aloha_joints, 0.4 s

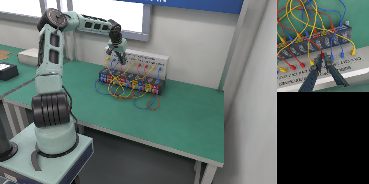R joints -39 52 -60 78 59 48 -28, 745 54 170, 50 0 -87, 1 100 0, 11. Torso joints 290. Base. Camera -407 -434 674, 82 26 -50, 34 -94 6
[-0.682, 0.899, -1.049, 1.357, 1.027, 0.842, -0.497, 0.08, 0.290, 0.000, 0.000, 0.000]

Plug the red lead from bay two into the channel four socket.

[-0.636, 0.915, -1.037, 1.308, 1.026, 0.861, -0.497, 0.00, 0.290, 0.000, 0.000, 0.000]
